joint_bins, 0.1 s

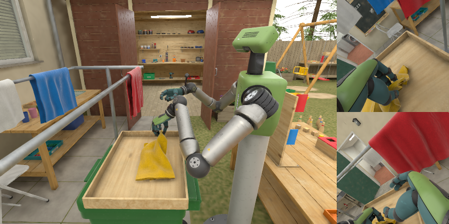R joints 29 36 -23 124 55 -47 83, 523 -51 1159, 9 97 -22, 100 -9 0, 51, tips 15 14 124, 23 79 125, 6 80 125, -10 40 66, -21 39 60. L joints 43 32 -43 123 23 -107 59, 510 150 1007, 3 0 -100, -99 -17 -3, 8, tips 11 -28 124, 23 -52 125, 2 -50 126, -10 -43 56, -22 -42 51. Camera 217 979 1473, 26 -90 -36, -96 -27 -1

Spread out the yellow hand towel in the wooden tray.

128 128 128 128 128 128 128 135 128 128 128 128 128 128 128 128 128 128 128 128 128 128 128 139 130 131 127 139 125 124 0 128 128 128 128 128 128 128 128 128 128 128 128 128 128 128
